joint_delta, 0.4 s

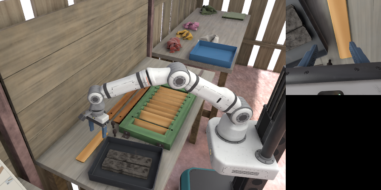R joints -12 52 58 3 68 -52, 754 158 904, 4 5 -100, 89 -45 1, 72. Torso joints 426. Base. Camera 447 956 1733, 9 -81 -58, -99 -12 2

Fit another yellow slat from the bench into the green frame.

R504617298526588417500 B500500500
